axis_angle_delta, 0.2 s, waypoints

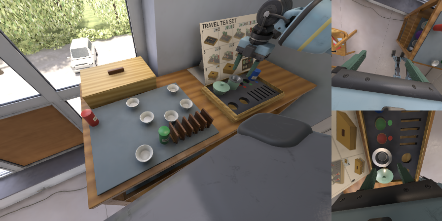R 441 -580 136, 0 -1 -100, -99 -12 1, 58. L 445 380 293, 0 0 -100, 0 -100 0, 110. Base. Head -30 51. Camera 195 -38 440, 55 -32 -78, -50 -87 0

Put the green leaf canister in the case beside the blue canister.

right position: -0.5 5.7 -0.4; rotation: 0.94 0.33 0.04 0.6
left position: 0.0 0.0 0.0
base: 0.0 0.0 0.0
